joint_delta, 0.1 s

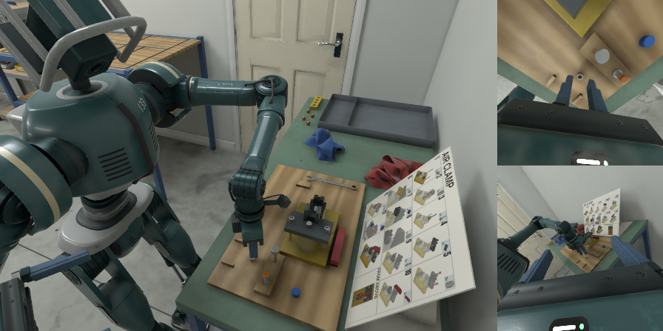R joints -21 30 59 134 -56 79 -24, 293 -302 1149, 57 82 -7, 77 -57 -30, 110. L joints 92 18 -107 103 -94 74 112, 404 25 916, 3 1 -100, 45 -89 1, 28. Torso joints 429. Base. Camera 599 -424 1542, -33 73 -60, 92 39 -3

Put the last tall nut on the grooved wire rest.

R500499500500500500499500 L490496488485507484498500 B500500500
